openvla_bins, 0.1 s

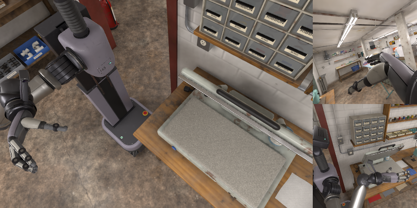R -236 90 423, 92 39 -4, -30 65 -70, 81, tips 13 -10 103, 18 89 104, 3 90 105, -11 90 102. Camera 1049, -9 -46 -88

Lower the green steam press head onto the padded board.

135 126 130 130 128 128 255 128 128 128 128 128 128 128 128 128 128 128 128
